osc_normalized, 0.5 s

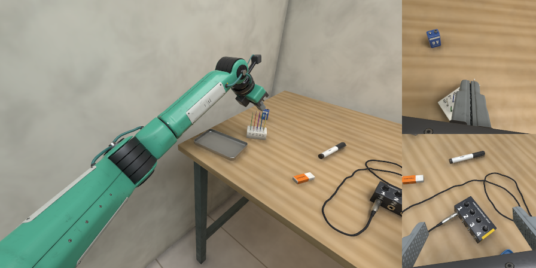R 527 -378 188, 72 20 -66, 45 -86 24, 110. L 856 -24 129, 49 -49 -72, -70 -71 1, 0. Camera 142 19 454, 82 20 -54, 24 -97 0

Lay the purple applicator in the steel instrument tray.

[0.000, -0.001, -0.002, 0.000, 0.000, 0.000, -1.00, -0.165, 0.139, 0.306, -0.082, -0.060, -0.325, 1.00]
